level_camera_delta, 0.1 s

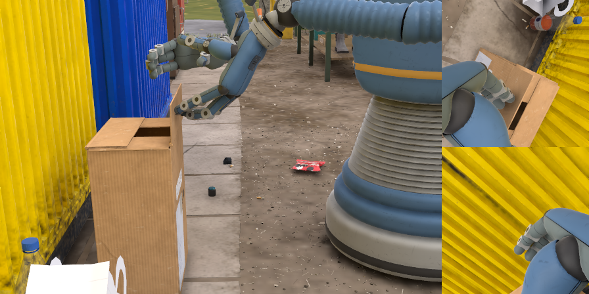R -137 229 1666, -26 15 -95, -97 -2 26, 129, tips 26 -3 198, 37 152 200, 7 152 200, -22 153 194. L -100 236 1433, -90 12 42, 3 -94 33, 154, tips 27 17 196, 37 -167 199, 7 -168 200, -22 -169 194. Camera 845, -1 29 96, 100 3 0

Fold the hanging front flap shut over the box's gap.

R500500500500500500500t500500500i500500500m500500500r500500500 L454500501499500490500t500500500i501500500m500500500r500500500
